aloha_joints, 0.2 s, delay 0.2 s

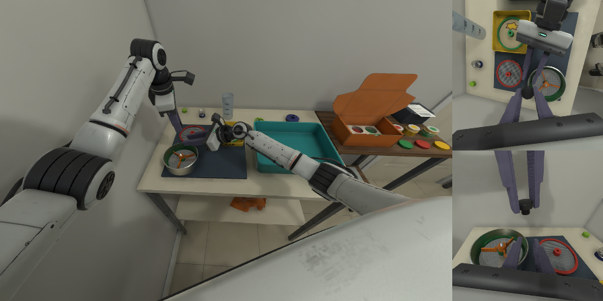R joints 40 23 -44 73 -97 36 -46, 646 -21 82, 52 74 -42, 82 -57 -1, 29. L joints 73 -13 -31 42 24 -100 116, 639 1 179, 19 -6 -98, -98 9 -20, 30. Torso joints 388. Camera 144 -25 554, 62 -21 -75, -32 -95 0
[1.276, -0.228, -0.537, 0.728, 0.425, -1.740, 2.024, 0.23, 0.693, 0.409, -0.776, 1.278, -1.699, 0.630, -0.800, 0.23, 0.388]

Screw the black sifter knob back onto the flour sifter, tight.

[1.190, -0.223, -0.526, 0.686, 0.423, -1.816, 2.066, 0.00, 0.679, 0.359, -0.760, 1.189, -1.635, 0.604, -0.937, 0.23, 0.388]
